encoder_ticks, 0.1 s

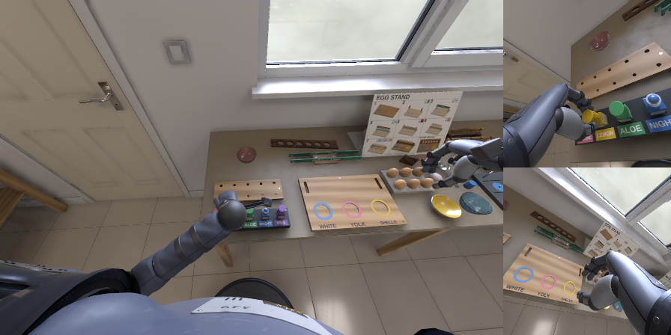R joints 81 93 -74 128 73 -65 39, 439 -380 1142, 0 0 -100, 100 0 0, 29, tips 15 25 124, 23 69 125, 6 69 125, -10 40 66, -22 39 59. L joints 3 18 -44 121 -19 -99 68, 393 121 873, -2 0 -100, -89 -46 2, 22, tips 15 -27 125, 24 -63 126, 7 -65 126, -10 -40 66, -21 -39 59. Torso joints 800. Base. Head 9 53. Camera 124 12 1504, 60 9 -79, 15 -99 0
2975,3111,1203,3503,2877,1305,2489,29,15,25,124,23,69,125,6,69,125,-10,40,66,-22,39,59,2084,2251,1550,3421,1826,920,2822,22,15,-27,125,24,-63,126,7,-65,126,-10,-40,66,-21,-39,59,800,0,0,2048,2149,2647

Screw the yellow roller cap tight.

2975,3111,1204,3504,2876,1304,2489,29,15,25,124,23,69,125,6,69,125,-10,40,66,-21,39,59,2083,2256,1550,3424,1833,927,2816,4,17,-51,117,22,-55,123,6,-56,122,-10,-40,63,-21,-39,57,800,0,0,2048,2149,2647
